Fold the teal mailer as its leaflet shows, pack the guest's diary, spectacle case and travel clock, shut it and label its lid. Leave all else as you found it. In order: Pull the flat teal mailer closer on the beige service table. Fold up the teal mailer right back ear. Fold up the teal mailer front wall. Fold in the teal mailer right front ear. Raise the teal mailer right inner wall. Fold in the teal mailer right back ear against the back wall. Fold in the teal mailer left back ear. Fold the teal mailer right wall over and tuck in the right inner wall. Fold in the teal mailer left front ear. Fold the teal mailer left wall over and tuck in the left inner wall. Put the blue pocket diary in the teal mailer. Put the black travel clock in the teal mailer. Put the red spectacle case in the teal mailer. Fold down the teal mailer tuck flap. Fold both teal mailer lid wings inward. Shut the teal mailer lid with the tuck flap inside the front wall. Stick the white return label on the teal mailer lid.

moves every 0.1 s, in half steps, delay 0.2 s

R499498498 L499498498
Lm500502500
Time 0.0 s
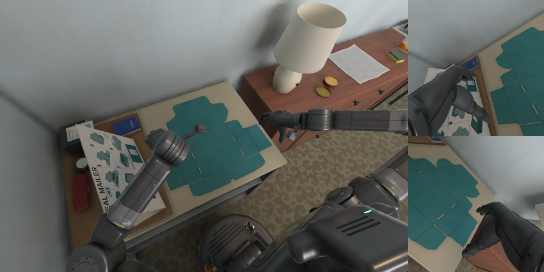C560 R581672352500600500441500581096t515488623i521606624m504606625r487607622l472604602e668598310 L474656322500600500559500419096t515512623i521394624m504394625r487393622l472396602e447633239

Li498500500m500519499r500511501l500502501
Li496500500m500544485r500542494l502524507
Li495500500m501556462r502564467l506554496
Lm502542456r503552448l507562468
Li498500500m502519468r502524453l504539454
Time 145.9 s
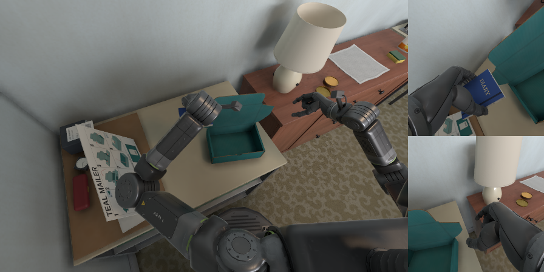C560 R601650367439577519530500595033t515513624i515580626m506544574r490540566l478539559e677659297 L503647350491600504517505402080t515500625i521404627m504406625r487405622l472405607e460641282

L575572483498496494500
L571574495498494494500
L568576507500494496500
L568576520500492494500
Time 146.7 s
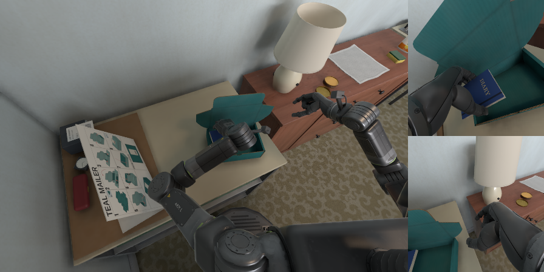C560 R602650367439577519530500595033t515513624i515580626m506544574r490540566l478539559e677659297 L535679348498600501525502403080t515500625i521404627m504406625r487405622l472405607e479661286

L497584497e503534460
L497574497
L499542498
L499518498
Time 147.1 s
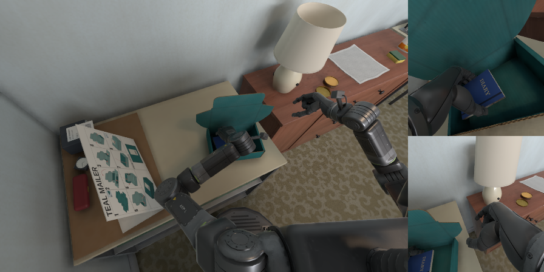C560 R602650367439577519530500595033t515513624i515580626m506544574r490540566l478539559e677659297 L538698351500600501527501404080t515500625i521404627m504406625r487405622l472405607e482668281

L499512498
L499510498
hold
hold
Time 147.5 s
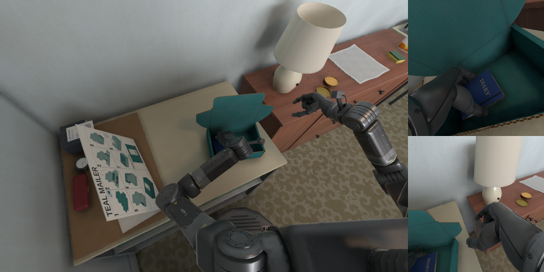C560 R602650367439577519530500595033t515513624i515580626m506544574r490540566l478539559e677659297 L538705351500600501527501404080t515500625i521404627m504406625r487405622l472405607e482670278

hold
hold
L497498499
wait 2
Lt499466498i500513502r500508501
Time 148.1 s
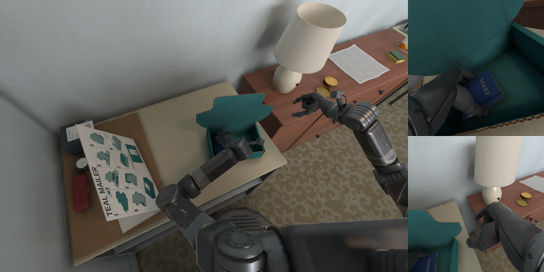C560 R602650367439577519530500595033t515513624i515580626m506544574r490540566l478539559e677659297 L538706351500600501527501404080t515500625i521404627m504406625r487405622l472405607e482671278

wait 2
L499500498t499481500i500507501m500507500r500504500
Lt500498500i500501500m500501500r500501500
Lt500501500i500499500m500499500r500499500l500499500
L499498498t500501501i500498500m500498500r500498500l500498499
Lt500501501m500498500r500497500l500498499
Lt500501500m500497500r500497500l500497499
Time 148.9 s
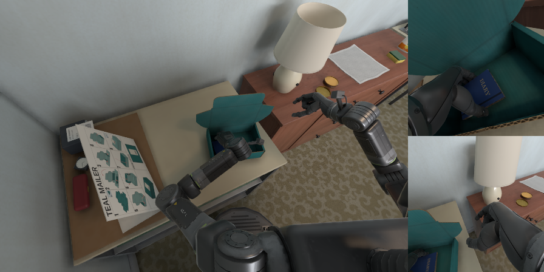C560 R602650367439577519530500595033t515513624i515580626m506544574r490540566l478539559e677659297 L538706351500600501527501404083t515502625i521403627m504405625r487405622l472404607e482671278

Li500499500m500498500
hold
hold
hold
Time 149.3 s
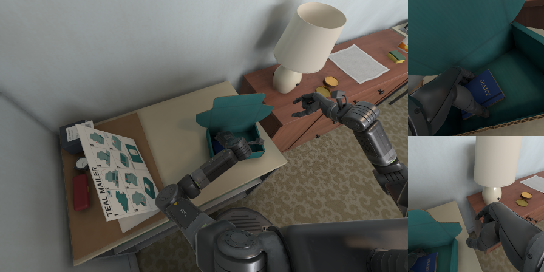C560 R602650367439577519530500595033t515513624i515580626m506544574r490540566l478539559e677659297 L538706351500600501527501404087t515504625i521402627m504402625r487402622l473402606e482671278

L499488498
L499464498i500501500
L500458500t500502500i500499500m500497500r500498500l500499500
L500476500t500503499m500496500r500495500l500497499
